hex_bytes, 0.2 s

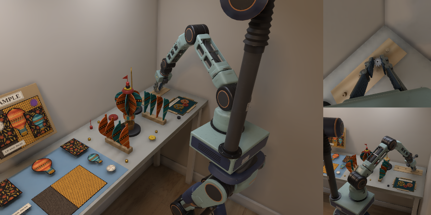R -5 758 1507, -23 86 46, 90 0 44, 24. Base. Camera 794, 2 52 85, 100 -3 0

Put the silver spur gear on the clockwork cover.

7F080280C800800800D2C800800800
